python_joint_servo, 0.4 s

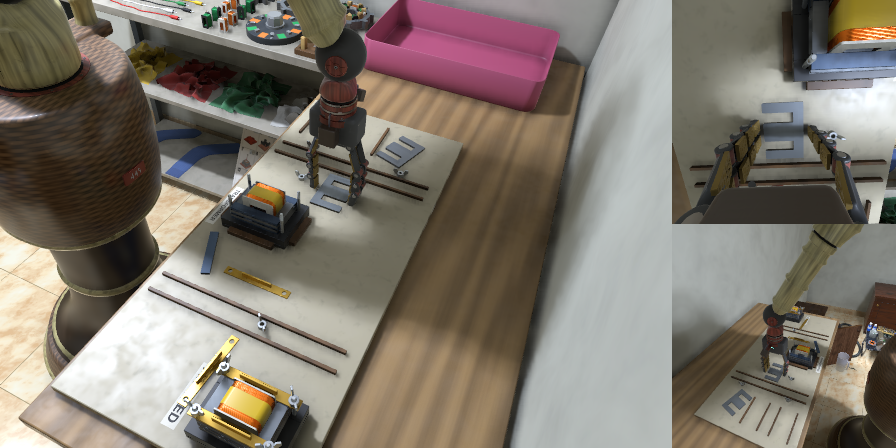R joints -13 30 32 88 0 29 103, 593 133 36, 1 0 -100, -100 0 -1, 76. Torso joints 260. Base. Camera 875 -547 692, -26 64 -72, 91 41 4
arm.servo_j([-0.231, 0.522, 0.558, 1.537, 0.000, 0.513, 1.805])
arm.gripper.move(0.076)
torso.move(0.260)
base.move(0.000, 0.000, 0.000)

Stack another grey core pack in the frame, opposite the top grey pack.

arm.servo_j([-0.231, 0.524, 0.557, 1.535, -0.001, 0.516, 1.806])
arm.gripper.move(0.052)
